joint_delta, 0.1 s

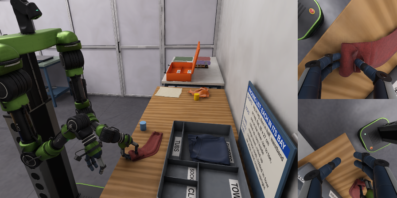R joints -4 -6 139 -18 -95 -160, 421 -234 192, 0 0 -100, -91 42 0, 30, tips 0 -24 145, 12 23 147, -12 23 146. L joints -39 -2 99 -55 -83 -103, 474 73 24, 23 18 -96, 76 59 29, 33, tips 0 26 145, 12 -23 146, -12 -24 146. Torso joints 648. Base. Camera 839 -819 849, -23 88 -42, 97 24 -5

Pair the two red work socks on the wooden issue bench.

Rt500500500i500501500m500501500 L491498490469506519493t500497500i500504500m500504500 B500500500
